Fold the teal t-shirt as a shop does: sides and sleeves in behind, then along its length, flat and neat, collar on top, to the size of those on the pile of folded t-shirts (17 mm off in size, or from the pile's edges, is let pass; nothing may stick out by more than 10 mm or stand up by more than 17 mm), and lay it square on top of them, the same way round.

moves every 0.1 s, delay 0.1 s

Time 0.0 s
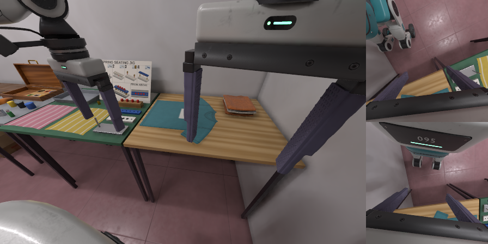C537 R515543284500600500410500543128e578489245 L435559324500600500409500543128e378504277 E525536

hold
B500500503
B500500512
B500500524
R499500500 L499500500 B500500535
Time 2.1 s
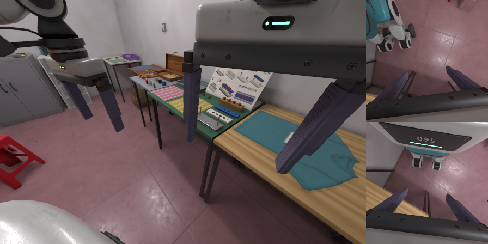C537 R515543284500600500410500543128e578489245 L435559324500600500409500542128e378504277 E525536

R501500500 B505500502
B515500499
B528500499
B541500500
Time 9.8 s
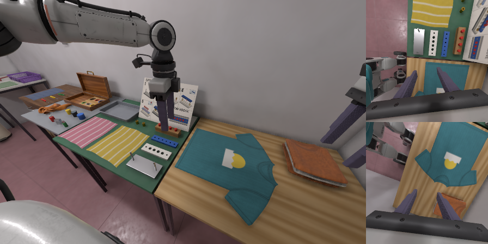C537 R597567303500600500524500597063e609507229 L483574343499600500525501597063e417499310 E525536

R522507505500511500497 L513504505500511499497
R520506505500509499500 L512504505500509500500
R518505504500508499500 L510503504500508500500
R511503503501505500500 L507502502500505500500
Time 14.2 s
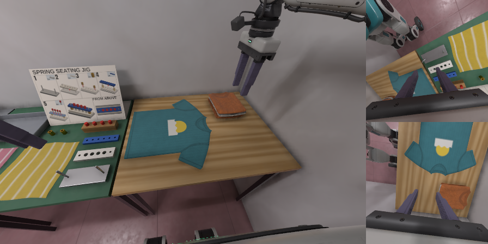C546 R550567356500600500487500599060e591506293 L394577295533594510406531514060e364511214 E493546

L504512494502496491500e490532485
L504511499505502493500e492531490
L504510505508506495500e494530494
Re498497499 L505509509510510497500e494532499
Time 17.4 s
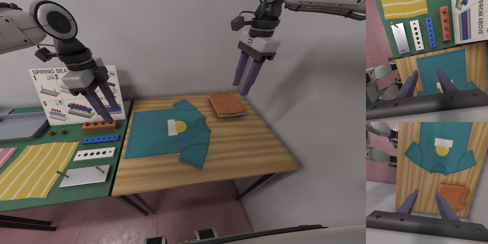C546 R550567356500600500487500599060e591505292 L430580333501600501489499599060e385520272 E493546

L498500499
L499500500
hold
hold
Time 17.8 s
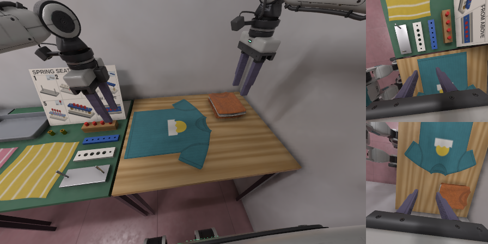C546 R550567356500600500487500599060e591505293 L429580333500600500488500599060e386520272 E493546

hold
B507500500
B521500500
B537500500
B547500500
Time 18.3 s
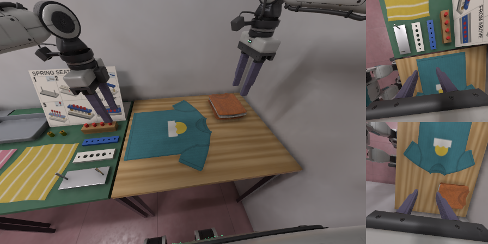C546 R550567356500600501487499599060e590505296 L429579333500600501488499599060e385520275 E493546

B548500500
B541500500
B527500500
B511500500
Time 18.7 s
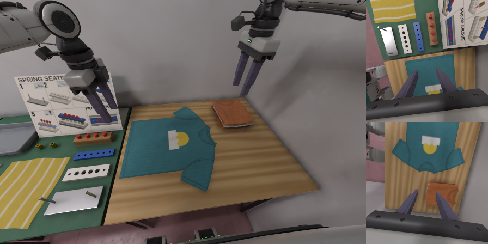C546 R550567356500600500487500599060e590505293 L429580333500600500488500599060e386519273 E493546

hold
hold
hold
hold
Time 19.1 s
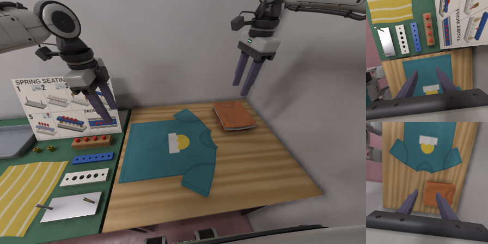C546 R550567356500600500487500599060e591505293 L429580333500600500488500599060e386520272 E493546

hold
hold
R496510502 L500508504
R491522504500500500496 L499517508500500500496
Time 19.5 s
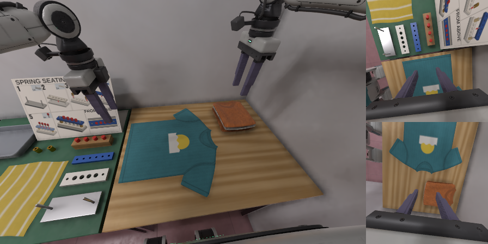C546 R549568356500600500487499599060e590505293 L429581334500600500488500599060e386520273 E493546

R487530506 L499524510
R486533507500500500494 L498527512500500500494
R484536508 L499530513
R483540508500500500497 L499532514500500500497
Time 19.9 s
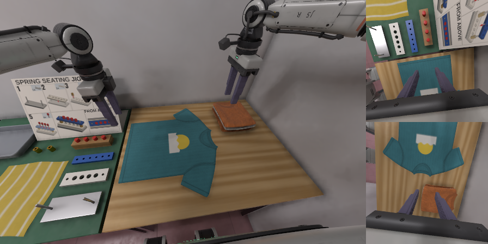C546 R543583359500600500487500599054e587511298 L429592339500600500488500599054e388526276 E493546

R482543509 L499534515e508513509
R481544509500500500497 L498535515501500500497e509513510
R481544509 L498535515
R481543509 L498535515
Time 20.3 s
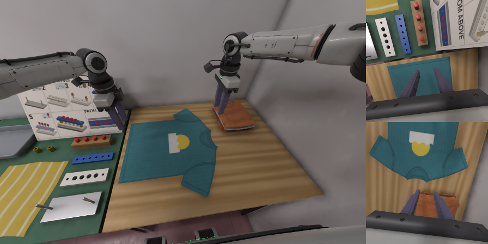C546 R535602363500600499487501599048e579520304 L428608345500600500488500599048e391533280 E493546

R481542509 L498534515
R482541509501500501496e479521509 L499532515501500500496
R484538508 L499530514
R486534507 L499528512
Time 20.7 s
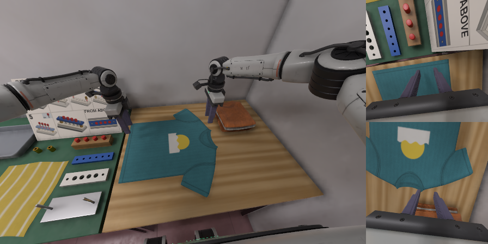C546 R527620366500600500487500599044e569530308 L427622352500600500488500599044e397541284 E493546

R488529506 L499524510
R489524505 L499519509
R494514503 L500510505
R498504501500500500497 L500503501500500501497
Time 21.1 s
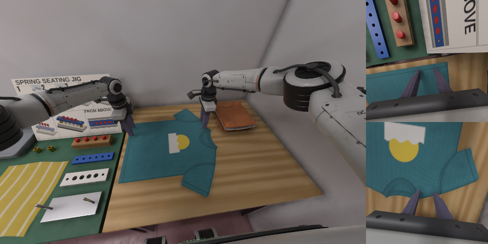C546 R523631368500600500487500599044e563538310 L427631355500600500488500599044e402546286 E493546

L500499500500500501497
L500499500500500500497
L499500500500500500497
L500500500
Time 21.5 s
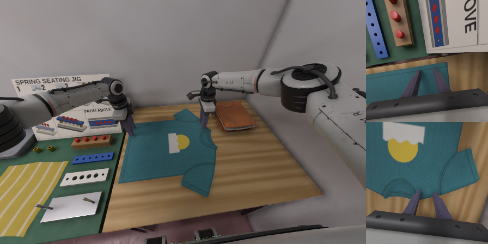C546 R523631368500600500487500599041e562538310 L427631355500600500488500599041e402546286 E493546

hold
hold
hold
R500502500 L500502500
R500504500 L500504500
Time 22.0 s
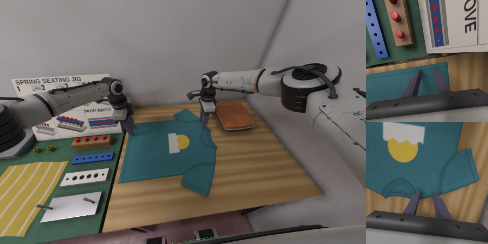C546 R523631368500600500487500599041e562538310 L427631355500600500488500599041e402546287 E493546

R500506500 L500506500
R500507500 L500507500
R500506500 L500506500
R500505500 L500505501
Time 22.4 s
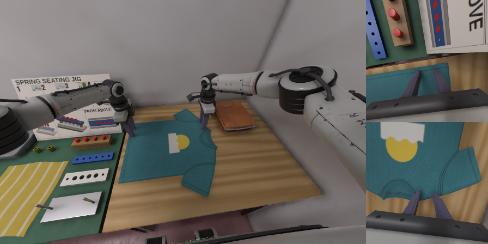C546 R523633368500600500487500599041e562540310 L427633355500600500488500599041e402548287 E493546

hold
L500504500
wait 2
R500503500500500499494 L500503500500500500494e499497499
R500502500500500499490 L500502500500500500490
